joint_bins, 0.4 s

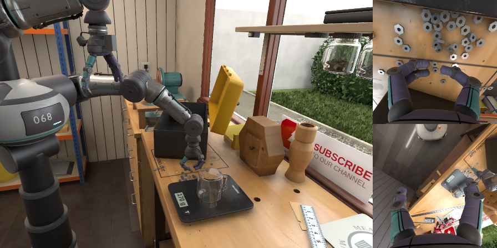R joints 143 -11 56 41 155 106 135, 325 23 357, 0 0 -100, 0 100 0, 83, tips 0 -50 96, 8 49 97, -8 49 97. L joints 104 7 -17 55 19 -51 24, 432 287 12, 0 0 -100, -68 -73 0, 13, tips 0 13 84, 8 -12 85, -8 -12 85. Torso joints 390. Camera 722 -346 462, -42 83 -37, 89 46 3

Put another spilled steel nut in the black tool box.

128 128 128 128 128 128 128 255 128 128 128 128 128 128 128 128 128 124 128 128 125 129 129 131 41 128 128 128 128 128 128 128 128 128 128
